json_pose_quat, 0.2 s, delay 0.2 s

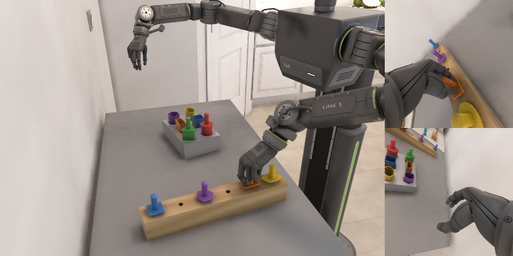R 541 -452 239, 0 0 -100, 70 72 0, 48, tips 13 9 105, 20 70 106, 5 70 105, -8 34 55, -18 33 50. L 476 220 84, 0 0 -100, -99 13 0, 11, tips 12 -27 105, 20 -51 106, 6 -51 105, -8 -34 55, -18 -33 50. Base. Camera 900 760 610, -38 -79 -47, -89 45 -4
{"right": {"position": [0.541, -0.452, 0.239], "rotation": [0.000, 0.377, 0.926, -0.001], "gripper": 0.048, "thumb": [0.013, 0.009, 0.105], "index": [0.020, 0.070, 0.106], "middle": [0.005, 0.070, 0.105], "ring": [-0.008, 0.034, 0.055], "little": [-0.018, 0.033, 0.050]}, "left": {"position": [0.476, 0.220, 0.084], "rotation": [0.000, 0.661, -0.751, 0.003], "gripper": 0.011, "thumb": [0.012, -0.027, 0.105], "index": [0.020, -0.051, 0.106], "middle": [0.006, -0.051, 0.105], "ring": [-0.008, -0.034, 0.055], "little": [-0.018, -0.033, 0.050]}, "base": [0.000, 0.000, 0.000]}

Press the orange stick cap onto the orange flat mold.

{"right": {"rotation": [0.000, 0.376, 0.927, -0.001], "thumb": [0.013, 0.008, 0.105], "middle": [0.005, 0.069, 0.105]}, "left": {"position": [0.477, 0.220, 0.100], "gripper": 0.000, "thumb": [0.013, -0.035, 0.102], "index": [0.019, -0.047, 0.104], "middle": [0.005, -0.048, 0.104], "ring": [-0.008, -0.034, 0.052], "little": [-0.017, -0.033, 0.047]}}
